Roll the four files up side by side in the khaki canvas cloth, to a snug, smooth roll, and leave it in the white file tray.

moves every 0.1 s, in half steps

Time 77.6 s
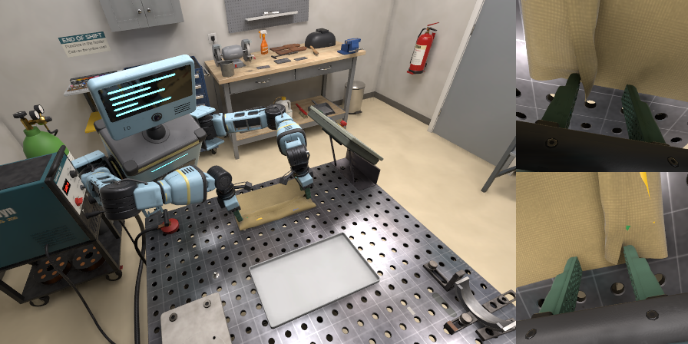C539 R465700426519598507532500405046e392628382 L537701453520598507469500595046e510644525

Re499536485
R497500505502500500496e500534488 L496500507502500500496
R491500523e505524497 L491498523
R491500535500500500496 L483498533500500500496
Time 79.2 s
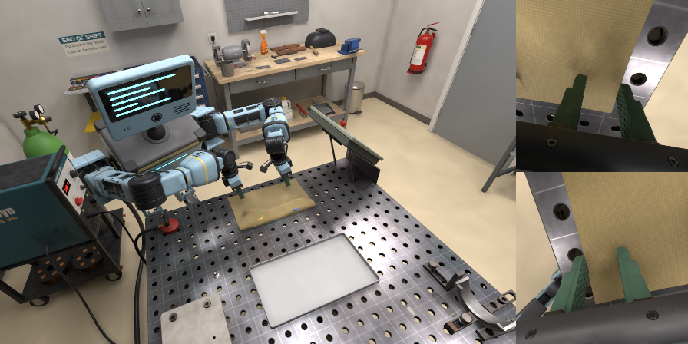C539 R467700456519598506531500405032e405633396 L517701473520598506469500595034e507645547

hold
hold
R500504498 L500502498
R503510496 L501508496
R503514496498502498500 L502514498
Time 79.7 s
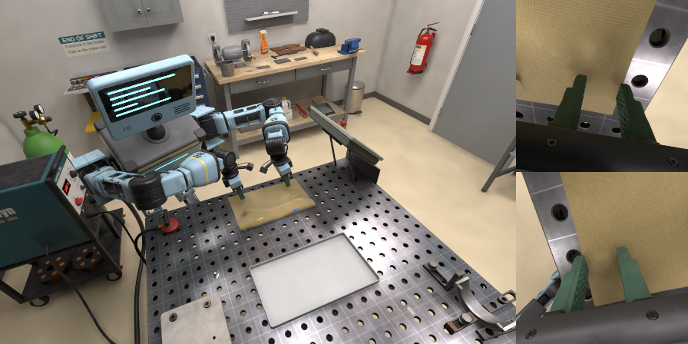C539 R467702455520598506531500405032e405634396 L517702473520598506469500595034e507646547

R502514498 L502514500
R502512500500500500500 L502510500
R502508500 L502508500
R502508500 L502508498
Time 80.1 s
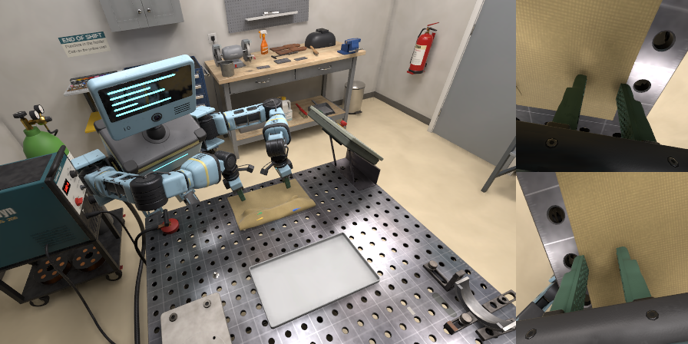C539 R467704455520598506531499405032e405635397 L518704473520598506469500595034e507646547

R502508500 L502508500
R502508500 L502508500500500500497
hold
R502508498 L502508498
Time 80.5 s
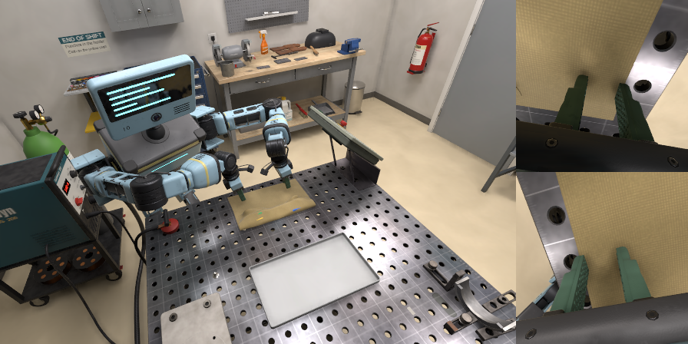C539 R467704455520598506531500405032e406636397 L518705473520598506469500595031e507647546

R503508495 L503508496
R504508493500500500496 L504508493500500500496
R504508489 L504508491
R504508489498500500496 L504508491498500500496
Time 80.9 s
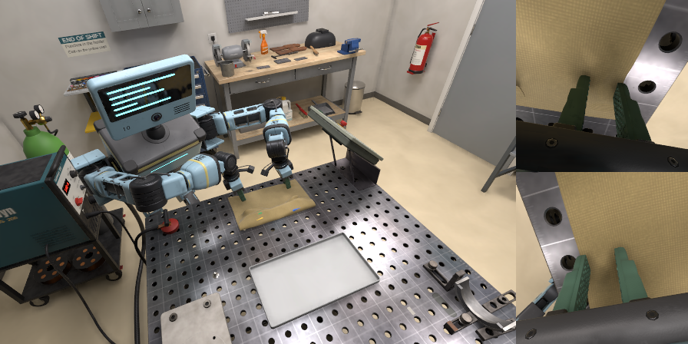C539 R468704454520598507531500405024e405636396 L518705471520598507469500595023e508646545

R504508489 L504508491
R504508489498500500496 L504508491500500502496
R505508487 L504508491
R504508489498500502496 L505508493500500500496
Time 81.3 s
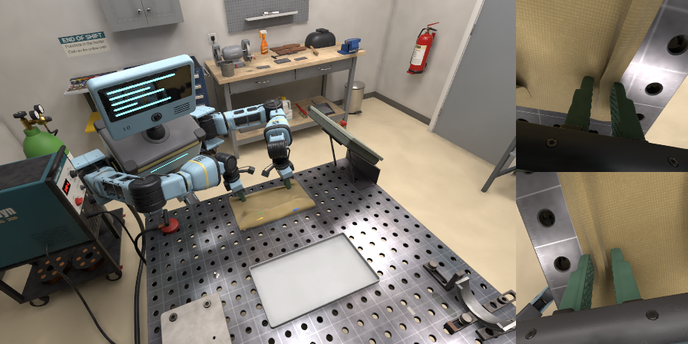C539 R468704452521598507531500405017e405636395 L519705470520598506469500595016e508646543

R504508491 L503508495
R503508495500500500496 L502508498500500500496
hold
R501508496498500500497 L502508500500500500497
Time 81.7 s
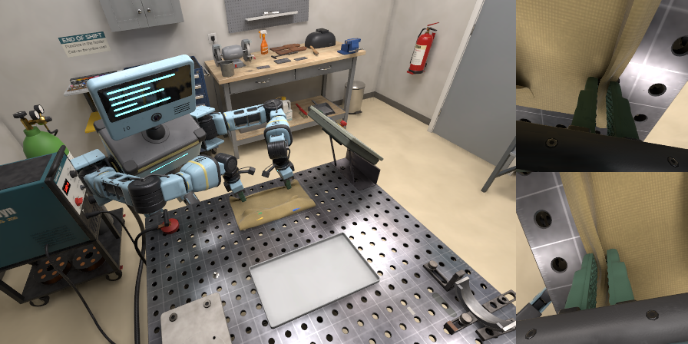C539 R469704452521598507531500405010e405636395 L519705469520598506469501595007e508646543

hold
R500508498498500502497 L500508502502500500497
hold
R500508498500500500500
